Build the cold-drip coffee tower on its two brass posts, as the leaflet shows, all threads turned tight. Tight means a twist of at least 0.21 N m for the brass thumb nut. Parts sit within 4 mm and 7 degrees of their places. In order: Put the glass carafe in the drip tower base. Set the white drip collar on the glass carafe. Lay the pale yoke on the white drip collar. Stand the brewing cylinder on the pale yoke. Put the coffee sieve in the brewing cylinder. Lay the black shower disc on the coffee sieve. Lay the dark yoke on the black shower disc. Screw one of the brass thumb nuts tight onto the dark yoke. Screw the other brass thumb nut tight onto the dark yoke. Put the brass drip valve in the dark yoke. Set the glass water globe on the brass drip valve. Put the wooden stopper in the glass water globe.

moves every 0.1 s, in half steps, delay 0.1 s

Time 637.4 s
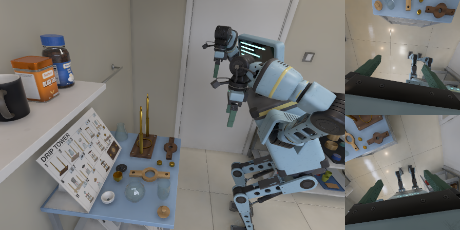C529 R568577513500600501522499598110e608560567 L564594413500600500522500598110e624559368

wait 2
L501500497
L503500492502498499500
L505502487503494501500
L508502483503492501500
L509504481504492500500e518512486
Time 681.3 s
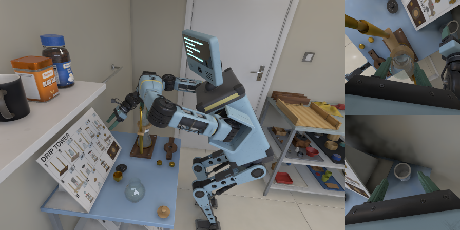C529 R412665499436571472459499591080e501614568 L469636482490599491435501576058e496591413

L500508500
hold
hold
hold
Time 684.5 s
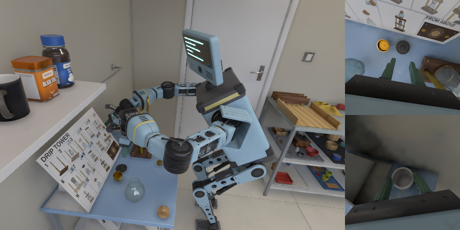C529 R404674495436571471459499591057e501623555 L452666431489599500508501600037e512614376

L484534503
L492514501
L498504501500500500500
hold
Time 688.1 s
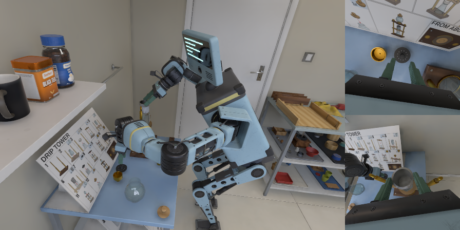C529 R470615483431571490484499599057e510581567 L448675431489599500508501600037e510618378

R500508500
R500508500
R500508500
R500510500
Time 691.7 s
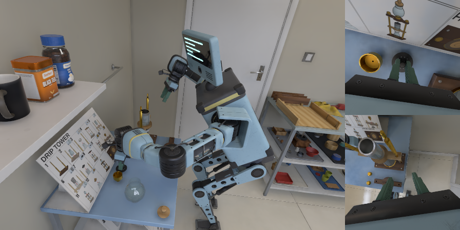C529 R496622517463593492475499597051e516588597 L446688430488599500508501600015e509623379

R551504593512492464500e537516562
R551502593510494465500
R550500592510496469500
R544500583509496476500
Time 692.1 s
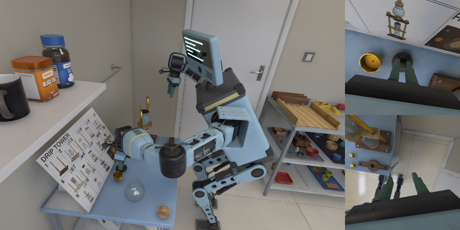C529 R507623537489599498470499595051e525592612 L446687431488599500508501600015e509622379

R534498566505496487500
R524496548
R513498525501500497500
R503500507
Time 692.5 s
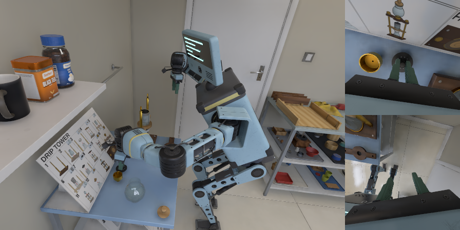C529 R514623551500600501467499595051e533596622 L446688431488599500508501600015e509622379

hold
hold
L503476501
L510450502
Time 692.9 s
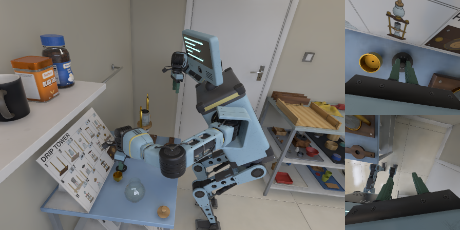C529 R515622553501600501467499595051e534596622 L446688430488599500508501600015e509622379

L526426504
L543416507
L553412511499500498500e517460484
Re504492498 L560414512
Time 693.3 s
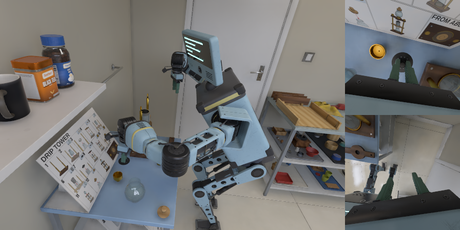C529 R515622553501600501468499595051e534596622 L451673432488599500508501600015e512617376

L564416515
L565418519
L566420521
L566422525497500499500
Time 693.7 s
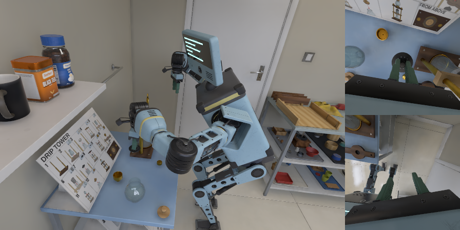C529 R515622553501600501468499595051e534595622 L463656435488599500508501600015e516610373

L562422531
L559422539e493454519
L553426551
L542430564
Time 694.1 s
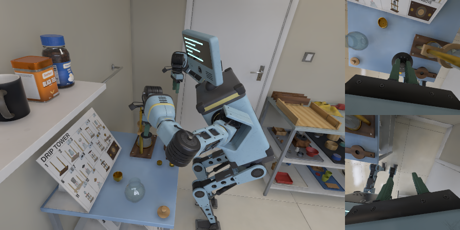C529 R515622553501600501468499595051e534595622 L477639441488599499508502600015e516602375

L523440580
L501452590
L478468593
L461480594e459470589
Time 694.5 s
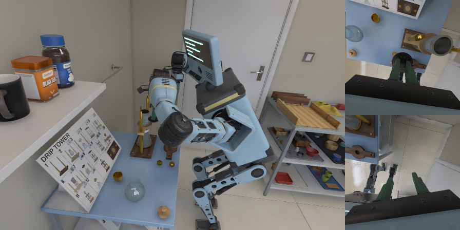C529 R515622553501600501468499595051e534595622 L484623459488599499508502600015e508592388

L449492586e465480584
L444500576e470492575
L454512554503498501500e478502554
L466520533
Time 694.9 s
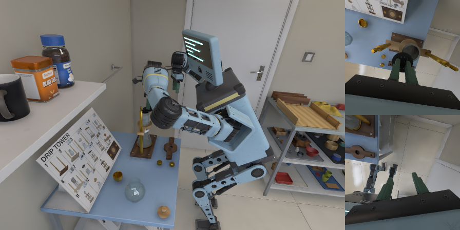C529 R515622553501600501468499595051e534595622 L475620476488599499508502600015e500587407

L482516513
hold
hold
hold
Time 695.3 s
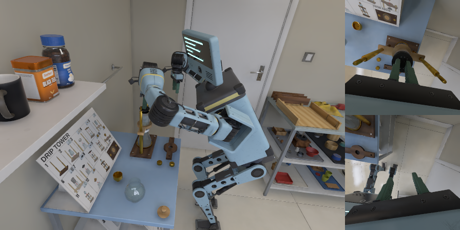C529 R515622553501600501468499595051e534595622 L469623482488599499507501600015e498588411

L500500500
L500504500
L500508500
L500510500
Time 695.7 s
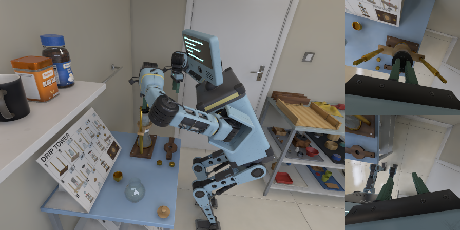C529 R515622553501600501468499595051e534595622 L469623482488599500507501600015e498589411

L500510500
L500510500
L500510500
L500510500
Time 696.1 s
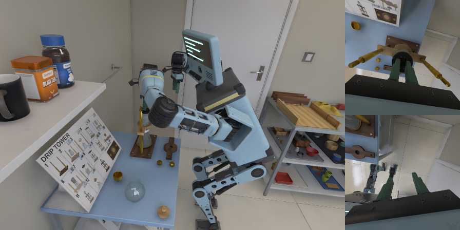C529 R515622553501600501468499595051e534595622 L469626482488599500507501600015e497590411

L500508500
L500504500
hold
hold
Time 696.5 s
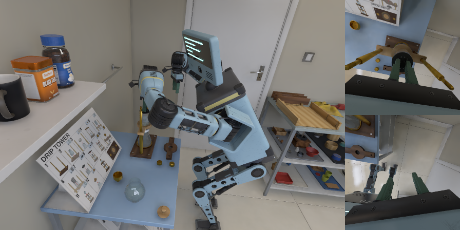C529 R515622553501600501468499595051e534595622 L469627482488599500507501600015e497590410

L500500500500500500513
hold
hold
hold
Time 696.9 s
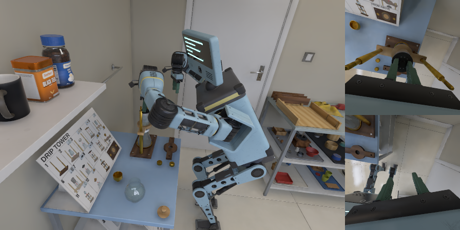C529 R515622553501600501468499595051e534595622 L469627482488599500507501600028e497591410

L503492503
L510476507
L527472516
L548482529
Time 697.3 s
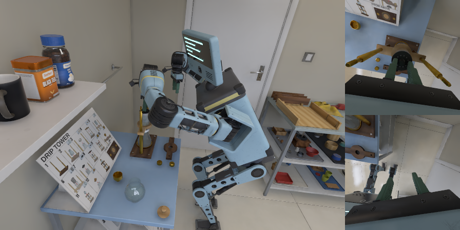C529 R515622553501600501468499595051e534595622 L470626483488599500507501600028e497589411

L564504539498502501518
L571528547e497490528
L571548547501500502540
L562562540501500502538
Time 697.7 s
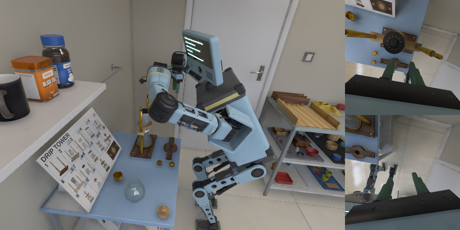C529 R515622553501600501468499595051e534595622 L481624490487599499508502600036e497586417

L556574536501500502540
L551578536501500502532
L550578534
L553578535
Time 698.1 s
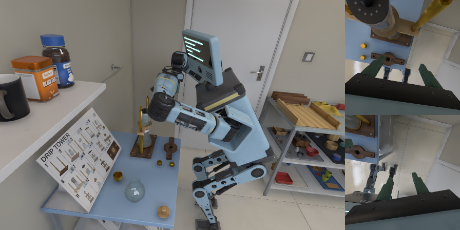C529 R515622553501600501468499595051e534595622 L496641500485599499507502600101e494590424

L553576535501500502500e490522551
L552572534e492520552
L546560530
L535546524
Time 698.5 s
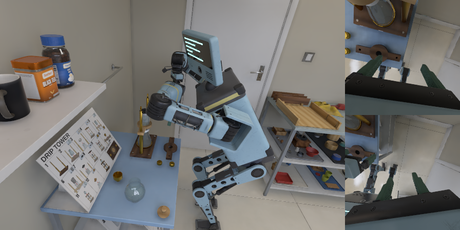C529 R515622553501600501468499595051e534595622 L506656507484599500507502600104e492596435

L522528514
L509512505
hold
L500500500
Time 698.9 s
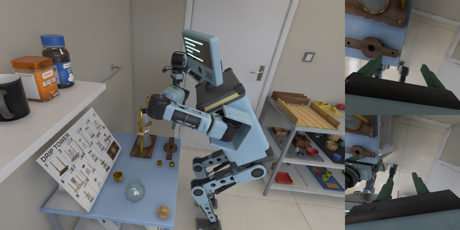C529 R515622553501600501468499595051e534595622 L513665511483599500507502600104e491599441

hold
B500502500
B499507500
B499513501
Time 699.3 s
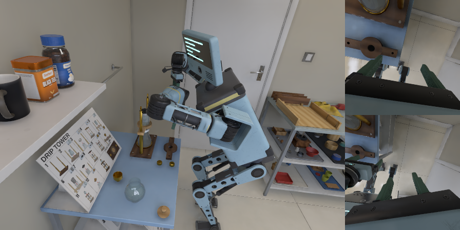C529 R515622553501600501468499595051e534595622 L513665511483599500507501600104e491599441

B499520501
B498526502
B498530502
B498532502
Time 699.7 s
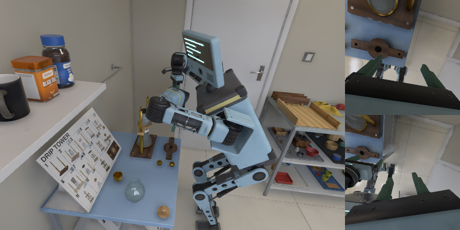C529 R514623544501600501467499594051e534595613 L512665503484599500507502600104e491599433

B498533502
B498532502
B498529502
B498525501
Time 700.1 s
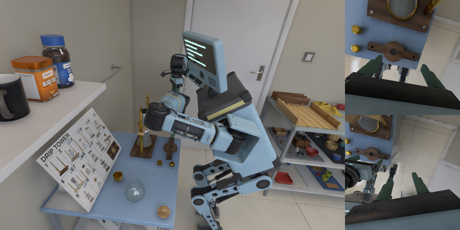C529 R514622531501600501467499594051e532595599 L512665489484599500507501600104e491599417

B498520501
B499513501
B500506501
hold
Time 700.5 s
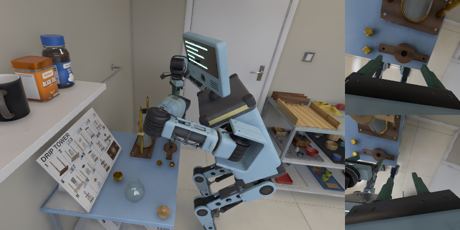C529 R513622520501600501466499594051e532595589 L512665478484599500506501600104e491599408

hold
hold
hold
hold
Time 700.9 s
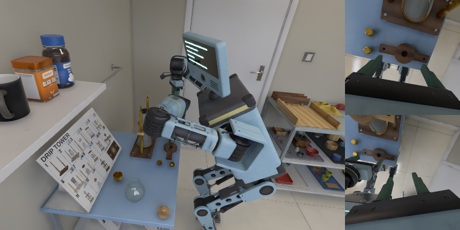C529 R513622520501600501466499594051e532595589 L512665478484599500506501600104e491599408

hold
R502514514500506500500 L499512507500480500500
R505528531500514500500 L499524513500460500500
R506542548500524500500 L498528516500450500500
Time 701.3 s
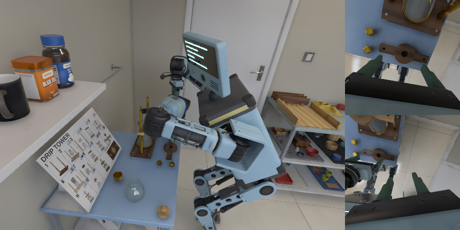C529 R513624520501600501468499595051e533596590 L512666478483599499500501600104e491600409

R506548557500532500500 L499526512500446500500
R506550558501536502500 L497526508500444500500
R508546551501534502500 L499526507500446500500
R505536541500524500500 L500528504501454502500e501512517
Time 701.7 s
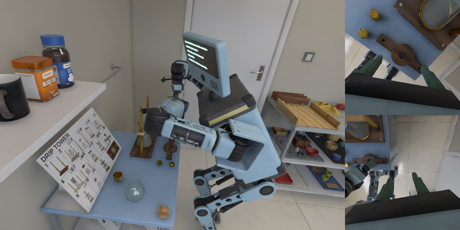C529 R515634532500600501490499599051e543604599 L511672481485599493460501592104e491603415

R503526531500512500500 L498528501501468502500e501510513
R503514516 L497518499500484500500e499508503
Le500500500
hold
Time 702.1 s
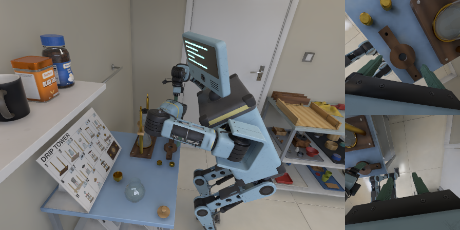C529 R516640539500600501502499600051e551608603 L511677481486598489439500579104e491606417

L501500502500500500500
hold
L500500500
L497510499
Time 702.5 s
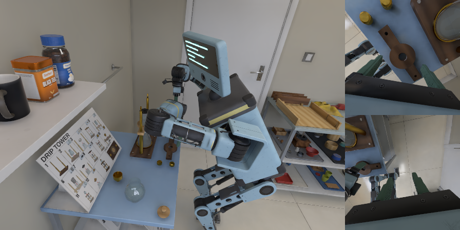C529 R516640539500600501502499600051e551608603 L511678481487599489438500579104e492605417

L497522497
L497534497
L497540497
L495538498
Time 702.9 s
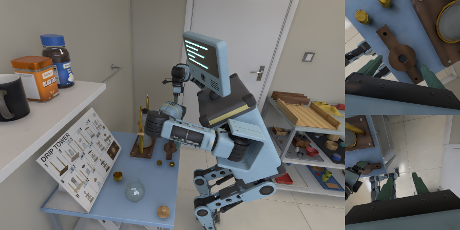C529 R516640539500600501502499600051e551608603 L510682481487598489438500579104e491608417

L495530498
L497522497
L499514498
hold
